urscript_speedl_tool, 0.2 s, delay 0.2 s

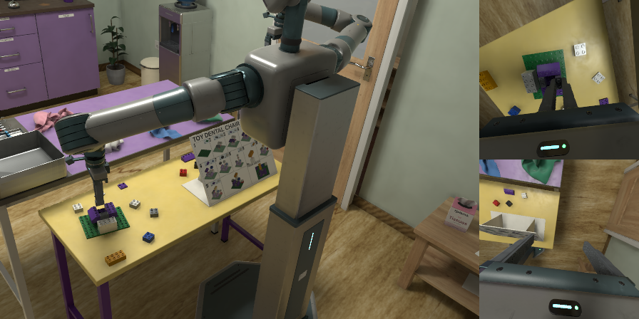R 230 668 1892, 0 100 0, 72 0 69, 128. L -433 1054 1285, 1 100 0, -50 0 86, 14. Base. Camera 1134, 5 54 84, 100 -9 0

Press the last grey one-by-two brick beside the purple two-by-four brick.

speedl(in_tool([0.000, 0.000, 0.000, 0.00, 0.00, 0.00]), a=5) # right
rq_move(0) # right
speedl(in_tool([-0.003, -0.001, 0.016, 0.00, 0.00, 0.00]), a=5) # left
rq_move(254) # left
set_base([0.000, 0.000, 0.00])
